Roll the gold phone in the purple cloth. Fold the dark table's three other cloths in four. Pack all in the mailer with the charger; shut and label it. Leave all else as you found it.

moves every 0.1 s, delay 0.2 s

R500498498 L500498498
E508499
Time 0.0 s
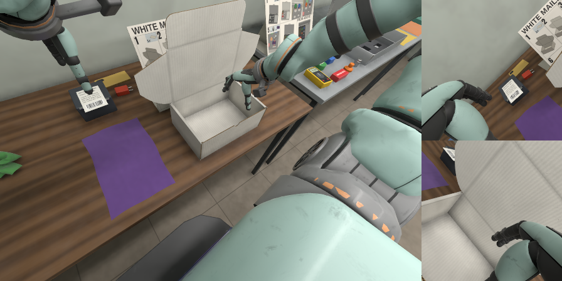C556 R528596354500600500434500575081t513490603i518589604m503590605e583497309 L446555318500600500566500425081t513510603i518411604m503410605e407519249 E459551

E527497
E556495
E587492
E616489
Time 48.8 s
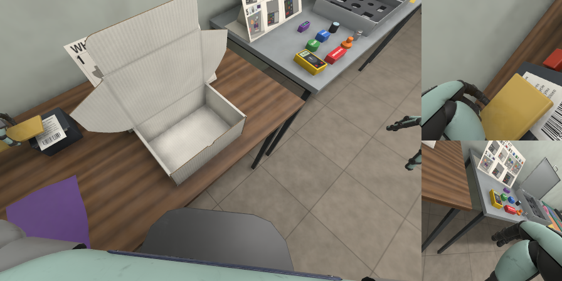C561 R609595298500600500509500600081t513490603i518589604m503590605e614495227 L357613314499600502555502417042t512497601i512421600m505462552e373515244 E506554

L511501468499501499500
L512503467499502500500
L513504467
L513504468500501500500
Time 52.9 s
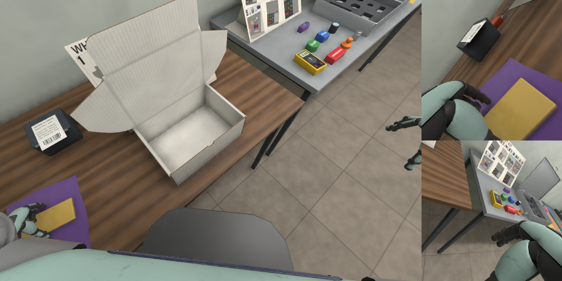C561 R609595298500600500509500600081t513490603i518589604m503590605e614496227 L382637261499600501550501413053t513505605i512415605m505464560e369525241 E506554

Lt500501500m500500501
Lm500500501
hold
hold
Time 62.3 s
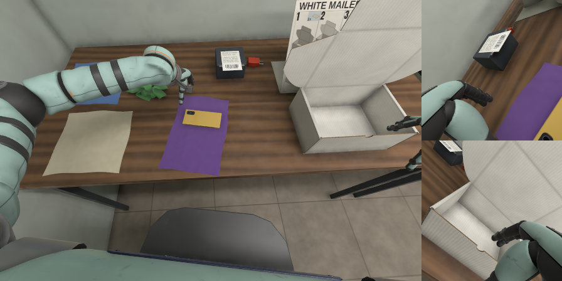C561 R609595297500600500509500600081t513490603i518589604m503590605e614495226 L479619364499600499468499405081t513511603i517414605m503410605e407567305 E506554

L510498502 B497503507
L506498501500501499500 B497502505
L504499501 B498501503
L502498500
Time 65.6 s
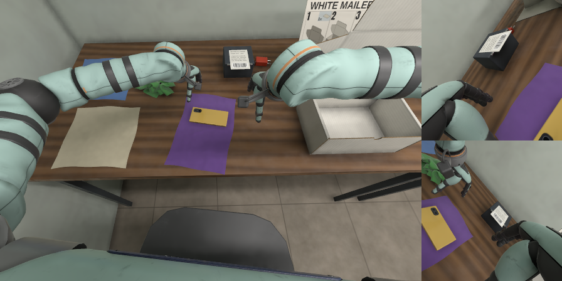C562 R527592327500600500493500600081t513490603i518589604m503590605e603544292 L484619365500600499466500406081t513511603i517414605m503410605e411568306 E506554

hold
hold
R500498498
R500497497
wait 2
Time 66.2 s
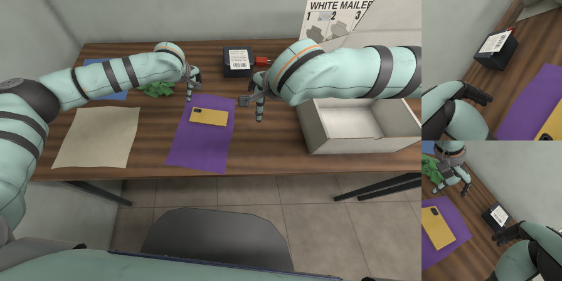C562 R527591327500600500493500600081t513490603i518589604m503590605e603543291 L484619365500600499466499406081t513511603i517414605m503410605e411568306 E506554

hold
R498501504t500505501i500495501m500494500 Lt500495501i500504500m500505500
R497504509t500511501i500489501m500489500 L500499500t500489501i500509500m500511500
R496508515i500488501m500488500 L500499501500501500500t500486501i500509500m500512500
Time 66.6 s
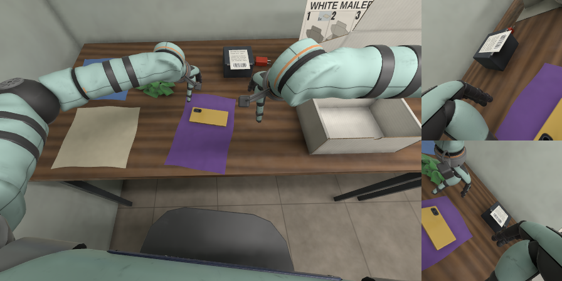C562 R527592327500600500493500600081t513490604i518588605m503589605e603544292 L484619365500600499466500406081t513510603i517416606m503411605e411568306 E506554

R494511522t500513500i500488500m500488500 L499499502t500487500m500512500
R493513524t500512500i500489500m500488500 L499500502500501500500t500488500i501506499m500512500
R493515524t500512500i500489500m500488500 L499500502500502500500t500488500i501509499m500512500
R494517524t500504500i500499500m500499500 L499501502t500494500i500510500m500510500
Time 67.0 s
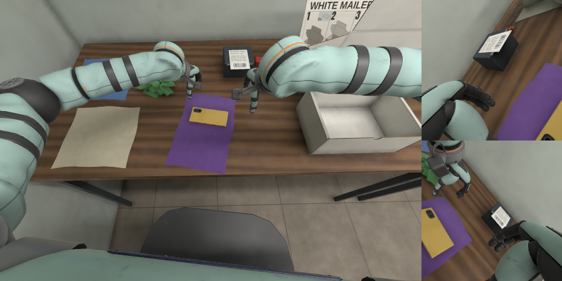C562 R525597336500600499493501600056t513505605i518573606m503574605e599549294 L484620367500600499465499406056t513494604i517425606m503426605e412568306 E506554

R494518523t501515498i500492499m500496499 L499501502501501500500t500495500i500504500m500505500
R494518521t500503500i500496500m500496500 L499502502501501500500t500501500m500501500
R494518520501499500500t500503500m500495500 L499503502500501500500t500491499i500506499m500503499
R494519519t500501500i500498500m500499500 L499504502500502500500t500499500i500503500m500501500
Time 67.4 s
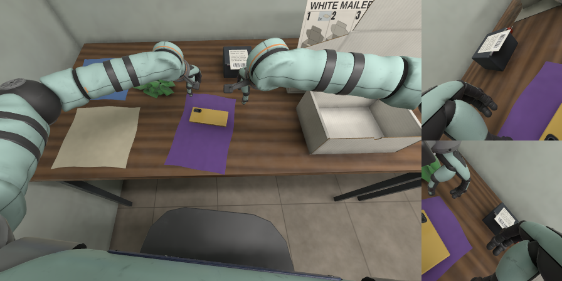C562 R522605347500600499493501600036t513517604i518564605m504567605e593555297 L483621368500600500463500407041t513487604i518433606m503435605e412568306 E506554

R494520518t501515497i500490498m500496499 L499504502t500493499i500505499m500503499
R495521517t500499500i500500499m500499500 L499504503500501500500t500501500i500499500m500500501
R495521516i500502500 L500505503500501500500i500499500
R495521515 L499506502500502500500
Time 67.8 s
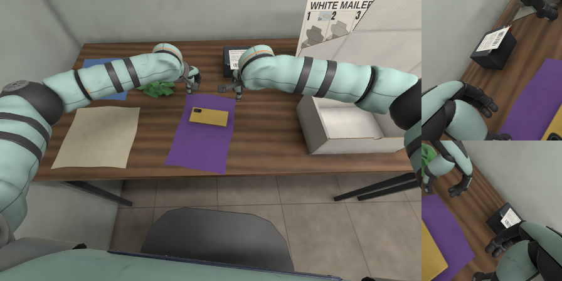C562 R519615356500600499492501600025t514523603i518558604m504563605e588562298 L483623370500600500461500408033t513483604i518438605m503437605e413569306 E506554

R496522514 L499506502
R496523513 L499509503
R495524511 L499513503501500500500m500500499
R496524509 L499517503
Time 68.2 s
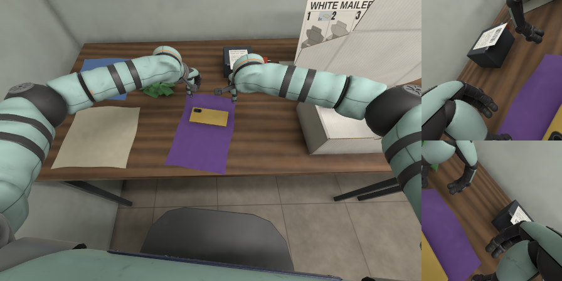C562 R517625363500600500492500600036t513515604i518563605m504564605e581568299 L482627371500600499459499409035t513484604i518436605m503436606e414571306 E506554

R497523508 L500519502
R498517505 L500515501
R499511502 L500509500
R500504501 L500504500
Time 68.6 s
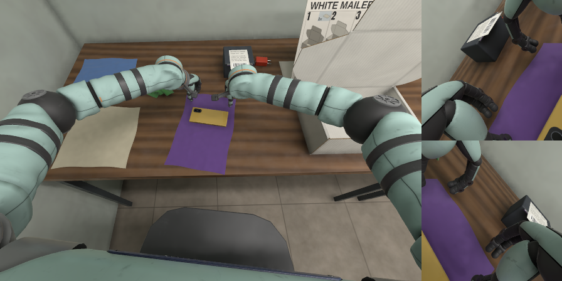C562 R516635366500600500492500600036t513515604i518563605m504564605e575573298 L482635373500600500459500409035t513484604i518436605m503436605e416575305 E506554

L500500499
hold
hold
hold
hold
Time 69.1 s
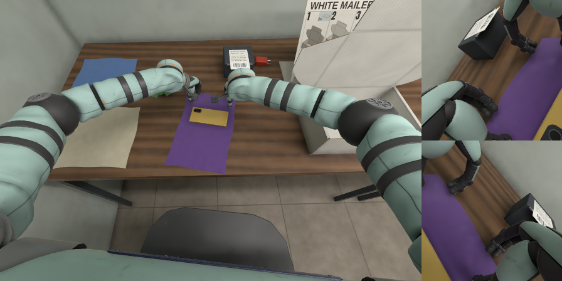C562 R515637367500600500492500600036t513515604i518563605m504564605e574574298 L482637373500600500459500409035t513484604i518436605m503436605e417576305 E506554

hold
hold
L500498498
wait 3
R501500498 L500499499
R501501497 L501501499
R500502496 L501502499
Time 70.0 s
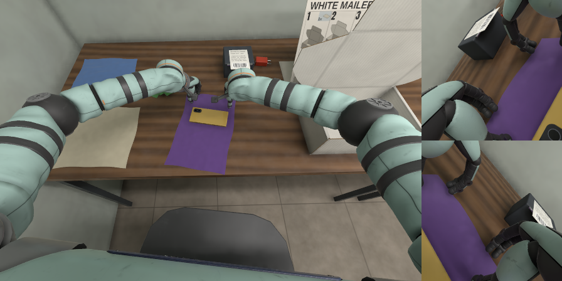C562 R515637367500600500492500600036t513515604i518563605m504564605e574574298 L482637373500600500459500409035t513484604i518436605m503436605e416576305 E506554

R500502496 L501501499
L501500498
R501499498
R501499499 L500499499
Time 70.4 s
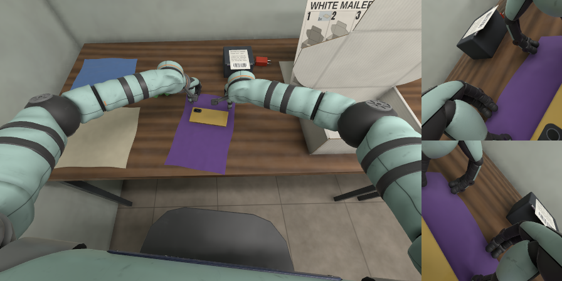C562 R515638366500600500492500600036t513515604i518563605m504564605e574575298 L482638373500600500459500409035t513484604i518436605m503436605e417577305 E506554

R501500499
R500501498 L500499499
L500500499
hold
